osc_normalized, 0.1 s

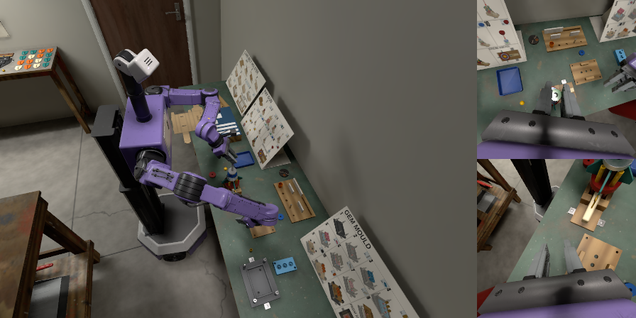R 433 -393 125, -39 40 -83, 72 70 0, 31. L 430 -161 267, 57 -16 -81, -27 -96 0, 20. Base. Camera 296 -880 1171, 13 61 -78, 99 -16 4

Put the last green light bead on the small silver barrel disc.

[0.000, 0.000, 0.000, 0.000, 0.000, 0.000, 0.35, 0.000, 0.000, 0.000, 0.000, 0.000, 0.000, 1.00, 0.000, 0.000, 0.000]
